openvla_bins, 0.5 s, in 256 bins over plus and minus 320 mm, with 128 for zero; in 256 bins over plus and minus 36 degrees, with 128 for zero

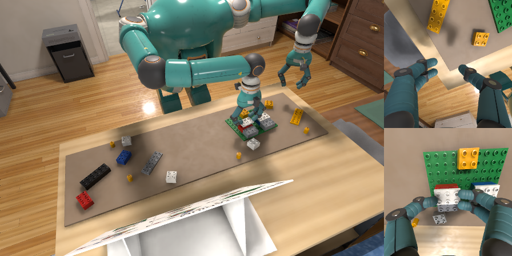R 204 -25 877, 8 70 70, 88 -38 28, 34, tips 0 -26 130, 12 25 130, -12 25 130. L 409 -183 960, 5 71 70, -99 -8 15, 40, tips 0 29 146, 12 -28 147, -12 -28 147. Base. Camera 1436, -5 -71 -70

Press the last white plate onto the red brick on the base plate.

128 131 130 128 124 134 39 128 128 128 128 128 128 128 128 128 128 128 128 128 128 128 82 128 128 128 128 128 128 128 128 128 128 128 128
